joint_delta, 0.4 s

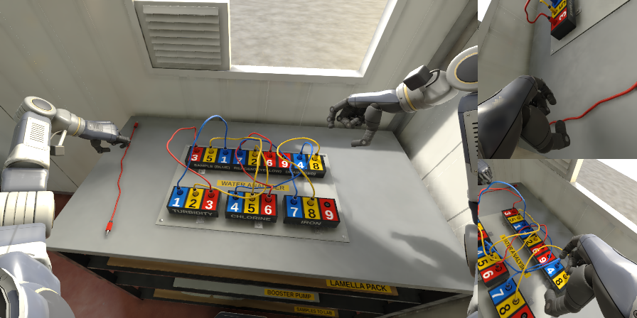R joints 44 70 -41 84 81 -97 3, 524 -202 1049, -18 29 -94, 85 52 0, 39, tips 15 10 114, 15 84 116, 6 43 74, -10 41 66, -21 39 60. L joints 47 70 -35 27 71 -84 -102, 605 488 859, 23 11 -97, -45 89 0, 17, tips 17 -24 106, 17 -70 108, 7 -44 74, -10 -41 66, -22 -39 59. Torso joints 526. Base. Camera 114 8 1387, 68 6 -73, 9 -100 0

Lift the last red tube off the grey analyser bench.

R501498503508509492496501t499499500i501500500m500500500r500500500l501500499 L493496503473498516476501t499500500i500500500m499501500r500500500l500500500 B500500500
